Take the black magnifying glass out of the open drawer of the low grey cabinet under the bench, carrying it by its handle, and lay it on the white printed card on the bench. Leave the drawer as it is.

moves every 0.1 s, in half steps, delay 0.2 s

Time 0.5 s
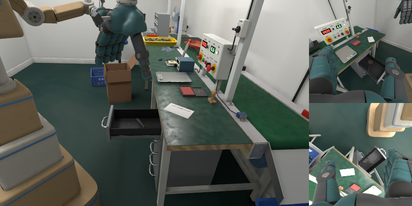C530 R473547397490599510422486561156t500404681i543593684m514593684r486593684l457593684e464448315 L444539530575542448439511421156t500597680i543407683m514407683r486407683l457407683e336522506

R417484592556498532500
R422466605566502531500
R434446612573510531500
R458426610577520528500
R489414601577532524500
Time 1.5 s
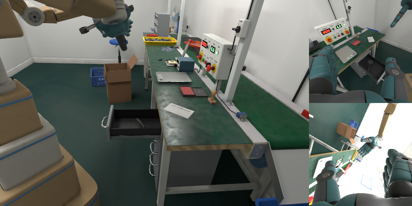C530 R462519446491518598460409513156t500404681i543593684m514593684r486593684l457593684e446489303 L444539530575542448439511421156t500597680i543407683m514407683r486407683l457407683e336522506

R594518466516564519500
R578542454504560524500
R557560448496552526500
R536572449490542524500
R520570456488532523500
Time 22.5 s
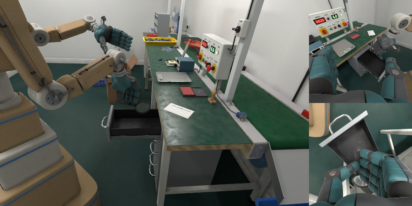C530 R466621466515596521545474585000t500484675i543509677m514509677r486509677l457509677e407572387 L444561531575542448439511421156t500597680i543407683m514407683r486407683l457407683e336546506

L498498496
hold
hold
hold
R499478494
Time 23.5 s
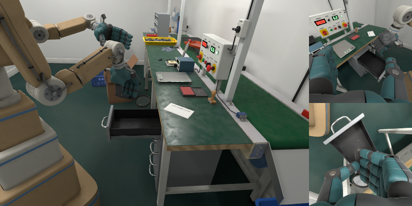C530 R466608465517596523546472584000t500484675i543509677m514509677r486509677l457509677e407570386 L444560531575542448439511421156t500597680i543407683m514407683r486407683l457407683e336544506

R524408477501504498500
R539416467499504497500
R557434457497506498500
R570454451497506498500
R577472451494504499500
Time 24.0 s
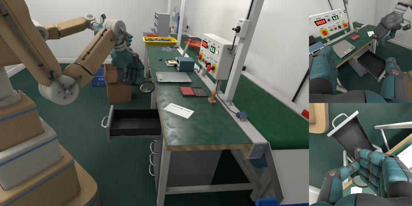C530 R475586457521595522548470582000t500484675i543509677m514509677r486509677l457509677e425566382 L444560531575542448439511421156t500597680i543407683m514407683r486407683l457407683e336544506

R576484453494504499500
R567492459494504499500
R553494467494504499500
R538494476
R525494482
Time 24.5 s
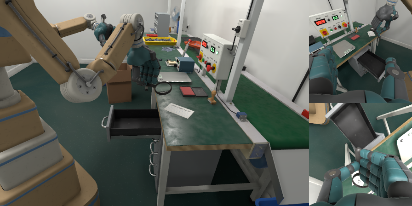C530 R494583446522596516551475582000t500484675i543509677m514509677r486509677l457509677e447556369 L445560530575542448439511421156t500597680i543407683m514407683r486407683l457407683e336544506

R511496490
R501496498499500497500
hold
hold
R497494498
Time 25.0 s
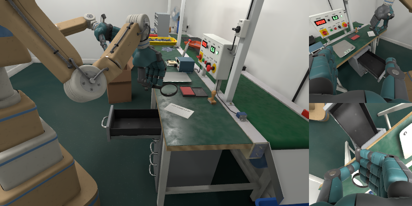C530 R498583444523596516551475582000t500484675i543509677m514509677r486509677l457509677e449554367 L444560530575542448439511421156t500597680i543407683m514407683r486407683l457407683e336544506

hold
R505498496499502502500
R518506490497504505500
R533512485493506507500
R544518478491508511500
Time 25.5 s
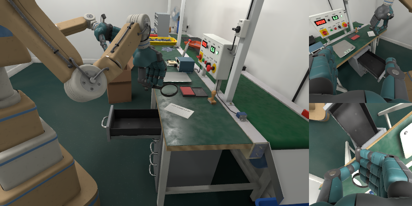C530 R500584443521597514553477582000t500484675i543509677m514509677r486509677l457509677e451553366 L444560530575542448439511421156t500597680i543407683m514407683r486407683l457407683e336544506

R551522475490510513500
R554522472489510514500
R554522472489510514500
R554524472489510514500
R546530474491508511500
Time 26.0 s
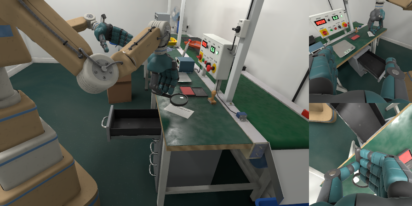C530 R515592437508600503562493578000t500484675i543509677m514509677r486509677l457509677e460545371 L445560530575542448439511421156t500597680i543407683m514407683r486407683l457407683e336544506

R532534482494506506500
R516534489496504502500
R504528498
R498516499
R497504498
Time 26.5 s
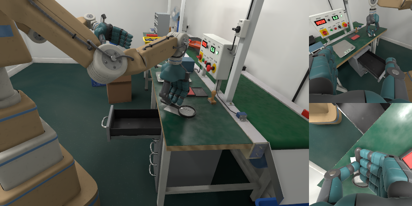C530 R523602433500600497566502575000t500484675i543509677m514509677r486509677l457509677e463541376 L444560530575542448439511421156t500597680i543407683m514407683r486407683l457407683e336544506

hold
R496498500
hold
Rt500487500i500506499m500506499r500506499l500506499
Rt500488499
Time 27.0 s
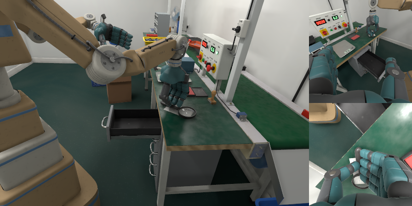C530 R523603433501600497566501575000t500484675i543509677m514509677r486509677l457509677e463542376 L444560530575542448439511421156t500597680i543407683m514407683r486407683l457407683e336544506

Rt500489499i500506499m500506499r500506499l500506499
Rt500485502i500511503m500511503r500511503l500511503
Rt500490505i500514505m500514505r500514505l500514505
Rt500492505
Ri500508503m500508503r500508503l500508503
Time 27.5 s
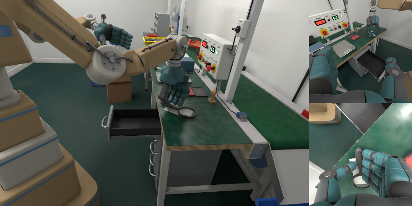C530 R523603433501600497566501575025t500470676i543521678m514521678r486521678l457521678e463542376 L444560530575542448439511421156t500597680i543407683m514407683r486407683l457407683e336544506

Rt500498502i500505503m500505503r500505503l500505503
Ri500504503m500504503r500504503l500504503
Rt500499501i500503502m500503502r500503502l500503502
hold
Ri500501501m500501501r500501501l500501501
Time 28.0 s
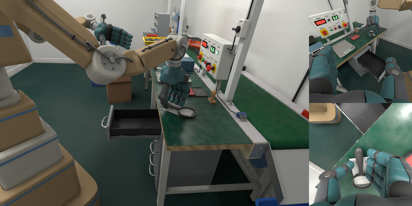C530 R523603433501600497566501575040t500465680i543531683m514531683r486531683l457531683e463542376 L444560530575542448439511421156t500597680i543407683m514407683r486407683l457407683e336544506

hold
R498486499t500494500i500507500m500507500r500507500l500507500
R498470499t500488500i500512500m500512500r500512500l500512500
R493450500501500498500t500486500i500513500m500513500r500513500l500513500
R484432499504500493500
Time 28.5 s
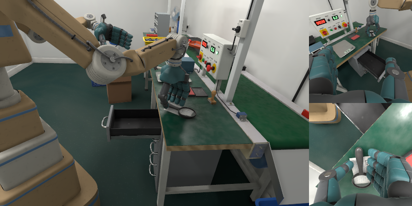C530 R523601433501600497566501575050t500461680i543537683m514537683r486537683l457537683e463541376 L444560530575542448439511421156t500597680i543407683m514407683r486407683l457407683e336544506

R469424500508500486500
R453426500513500480500
R445432502515498476500
R447442503516498477500
R456454503513500482500
